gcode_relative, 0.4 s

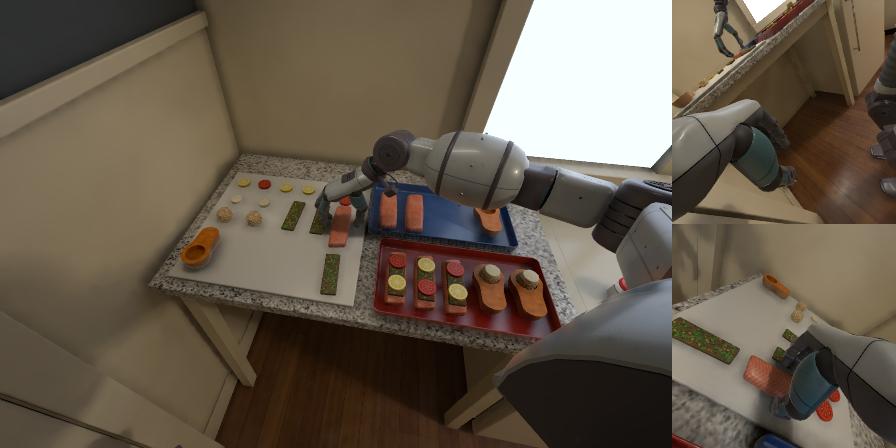R 637 -296 949, 0 -1 -100, 56 83 0, 60, tips 21 18 154, 30 98 154, 5 98 155. L 271 244 787, 5 -6 -100, -49 87 -8, 35, tips 22 -30 153, 30 -85 155, 6 -86 154. Base. Head -25 46. Camera 113 -34 1541, 63 -29 -72, -42 -91 0

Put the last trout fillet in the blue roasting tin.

T1 G91 G1 X-3.6 Y-5.2 Z-7.8 A0.0 B0.0 C0.0 S59.4
T2 G91 G1 X0.0 Y0.0 Z0.0 A0.0 B0.0 C0.0 S34.7
